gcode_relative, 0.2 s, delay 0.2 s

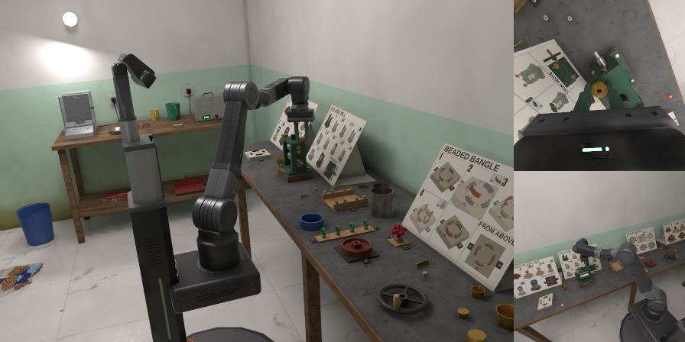R 536 371 192, 0 0 -100, -84 54 0, 29. Base. Camera -163 -1406 688, 25 92 -32, 95 -29 -8

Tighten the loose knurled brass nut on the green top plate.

G91 G1 X0.1 Y0.3 Z-0.6 A-0.1 B0.1 C2.0 S44.0
